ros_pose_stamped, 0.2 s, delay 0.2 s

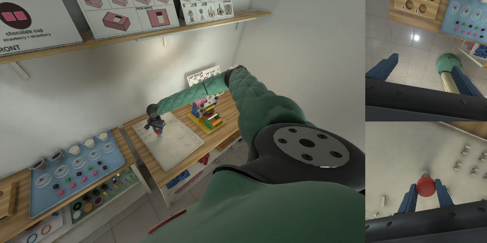R 704 -267 80, 0 0 -100, 84 55 0, 36. L 625 636 593, 0 0 -100, 0 -100 0, 110. Base. Head -38 47. Camera 125 -46 831, 54 -42 -73, -61 -79 1
right_pose: {position: {x: 0.7035, y: -0.2673, z: 0.0800}, orientation: {x: 0.475, y: 0.880, z: -0.001, w: 0.001}}
right_gripper: {position: 0.0363}
left_pose: {position: {x: 0.6252, y: 0.6356, z: 0.5933}, orientation: {x: 1.000, y: 0.000, z: -0.001, w: 0.001}}
left_gripper: {position: 0.1100}
base: {forward: 0.0000, left: 0.0000, turn_left: 0.000}
head: {pan: -0.656, tilt: 0.819}

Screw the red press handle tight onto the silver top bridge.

right_pose: {position: {x: 0.7034, y: -0.2714, z: 0.1379}, orientation: {x: 0.471, y: 0.882, z: -0.001, w: 0.000}}
right_gripper: {position: 0.0003}
left_pose: {position: {x: 0.6254, y: 0.6356, z: 0.5932}, orientation: {x: 1.000, y: 0.000, z: -0.001, w: 0.000}}
head: {pan: -0.654, tilt: 0.818}
